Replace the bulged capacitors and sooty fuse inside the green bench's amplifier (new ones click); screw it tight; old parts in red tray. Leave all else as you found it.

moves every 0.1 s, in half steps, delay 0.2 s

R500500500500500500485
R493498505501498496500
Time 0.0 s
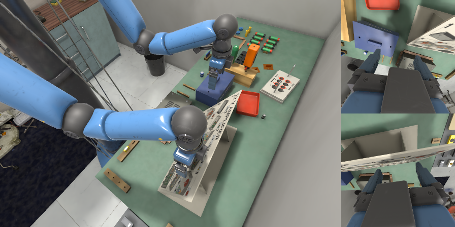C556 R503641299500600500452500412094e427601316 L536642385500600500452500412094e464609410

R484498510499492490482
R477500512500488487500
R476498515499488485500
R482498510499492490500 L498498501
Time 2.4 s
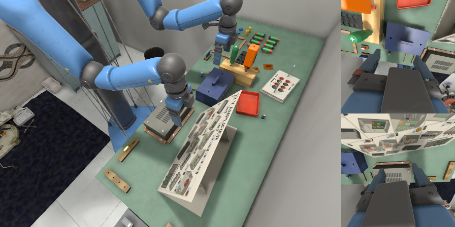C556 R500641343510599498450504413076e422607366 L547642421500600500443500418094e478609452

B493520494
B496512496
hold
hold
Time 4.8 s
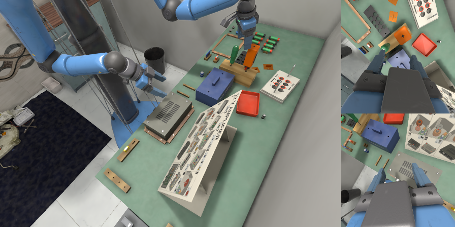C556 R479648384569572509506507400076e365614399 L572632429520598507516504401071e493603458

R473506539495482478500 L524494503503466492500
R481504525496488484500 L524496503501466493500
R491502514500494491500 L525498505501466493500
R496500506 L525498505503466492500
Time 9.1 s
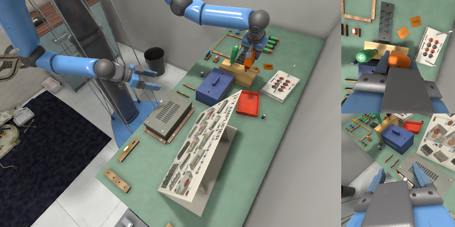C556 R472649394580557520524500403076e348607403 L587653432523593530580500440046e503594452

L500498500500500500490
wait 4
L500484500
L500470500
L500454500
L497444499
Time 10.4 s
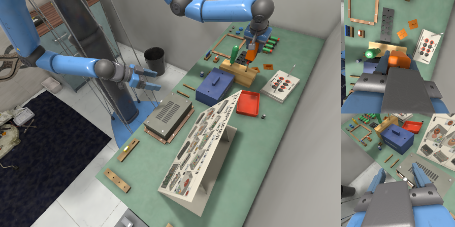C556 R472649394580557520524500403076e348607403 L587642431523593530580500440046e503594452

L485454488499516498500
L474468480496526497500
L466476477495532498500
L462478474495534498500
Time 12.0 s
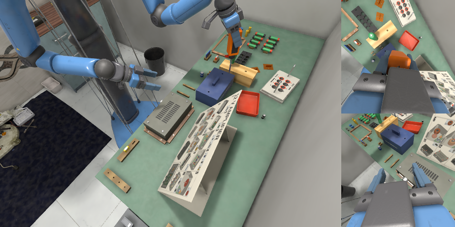C556 R472649394580557520524500403076e348607403 L556621415541591493506489401046e478610459

L441498481500534496500
L439498482501536497500
L439500482501536497500
L439502482503536496500
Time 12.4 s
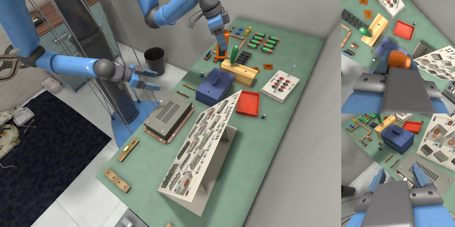C556 R472649394580557520524500403076e348607403 L544620410540590482479490403046e470613463

L437504483503536496500
L435506484501534497500
L435506484502534499500
L435508484504536498500
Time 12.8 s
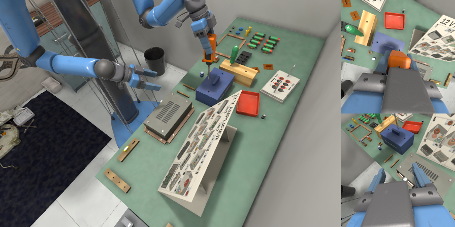C556 R472649394580557520524500403076e348607403 L530621406536589473453493412046e463615468

L435510484504536498500
L435510484504536498500
L435512484504534500500
L435514484504534500500
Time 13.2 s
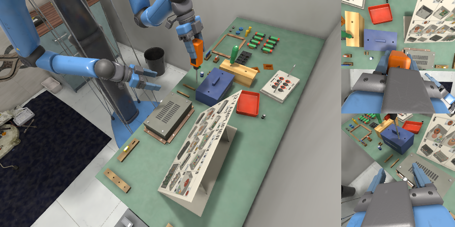C556 R472649394580557520524500403076e348607403 L516623402529589466431495428046e456616473

L436516486506536499500
L436516486506536499500
L435518484505536502500
L440518484505534502500
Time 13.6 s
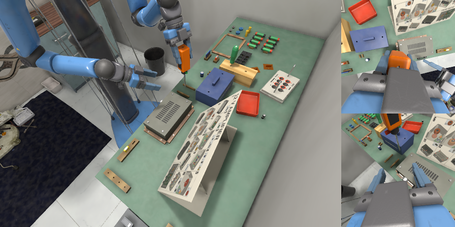C556 R472649394580557520524500403076e348607403 L502627399521591463414498448046e452616477

L453514488504526500500
L467508492503518501500
L483504498501510502500
L494500501
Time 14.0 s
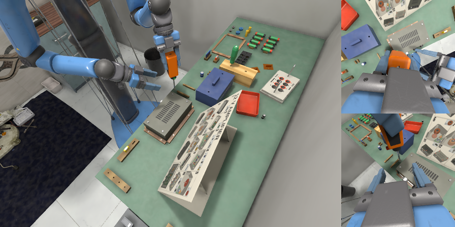C556 R472649394580557520524500403076e348607403 L490631395511592463404500470046e451616479

hold
L500498500
hold
hold
hold
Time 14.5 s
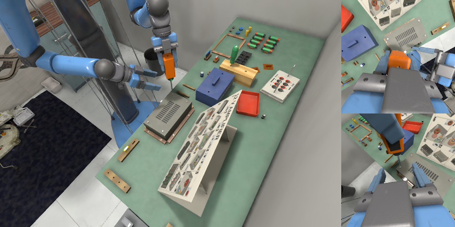C556 R472649394580557520524500403076e348607403 L487632395509592463403499475046e451616479

R513500504
R529500508
R547500512
R557500514
R559500515
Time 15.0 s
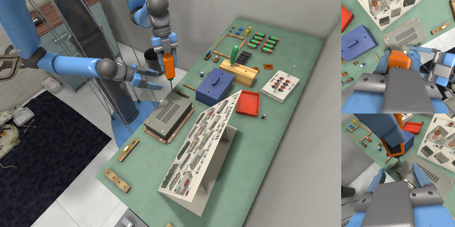C556 R475649395580557520524500403076e351609401 L487632395509592463403499475046e451616479

R553500511
R534500501
R517500489
R506500486
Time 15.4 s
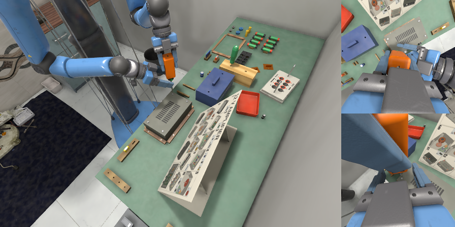C556 R487649398580557520524500403076e361613396 L487632395509592463403499475046e451616479

R503498485
hold
hold
hold
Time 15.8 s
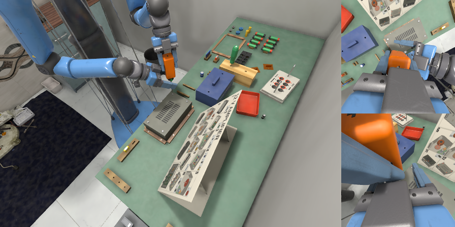C556 R490650395579557520524500403076e364614396 L487632395509592462403499475046e451616479

hold
R489500505
R476500510
R454498503
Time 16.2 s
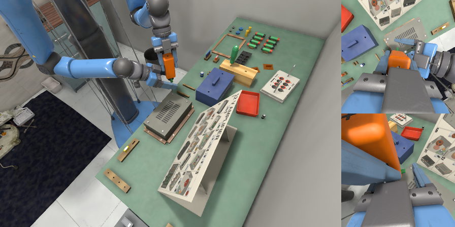C556 R490650395580557520524500403076e365614397 L487632395509593463403499475046e451616479

R434498489500500500493
R423502472499500503500
R423504459499502507472 L498498501
R435506439498502514500 L499504503502500499500
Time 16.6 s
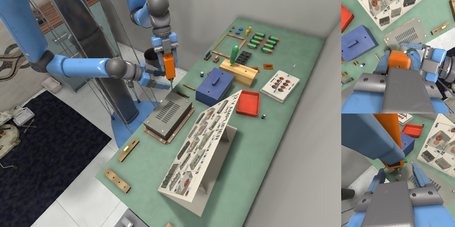C556 R481650395579558520524500403076e356611399 L487632395509592463403499475046e451616479

R447510419498502519469 L501514502
R453512409498502521500 L501518502
R455512408496502522485 L501516502501500502500
R453510409496504522500
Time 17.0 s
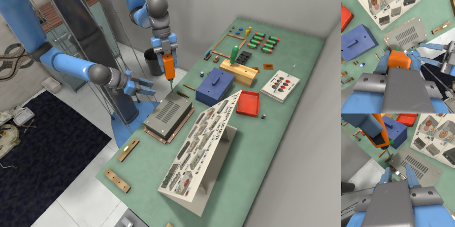C556 R466651382574565518523501403033e354608412 L487633395510593464403500475046e450616480

R451510408498504521500 L500500500
R449510409497504520500
R449510409496504518500
R452510415496504518500
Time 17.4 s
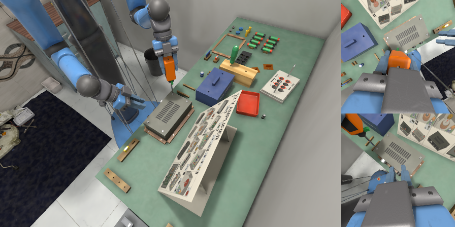C556 R456653363564576515521502402018e368612416 L487636395509593464403499475046e450616480

R454508423497504515500
R464506444497502511500
R477504464497502508500
R489502483
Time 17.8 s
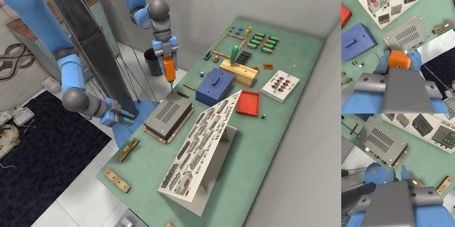C556 R445655345555583512518502402018e378615409 L487636395509593464403499475046e450616480

hold
hold
R502498499
hold
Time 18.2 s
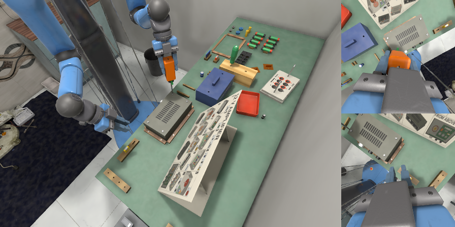C556 R442656340552585511517502401018e380615407 L487636395509593464403499475046e450616480

L500500500
L500502500
L500508500
L498512501
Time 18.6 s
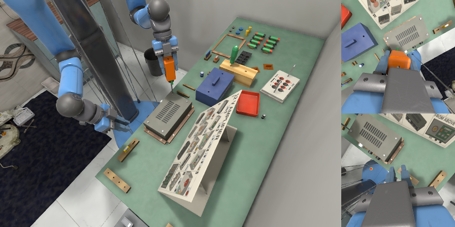C556 R442655340552585510517502401018e380615407 L487636395509593464403499475046e450616480

L499512503
L500514500
L500516500
hold
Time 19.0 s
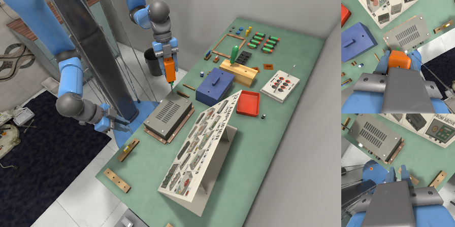C556 R442655340552585510517502401018e380615407 L487637395509593464403499475046e450616481

hold
hold
R502500499
hold
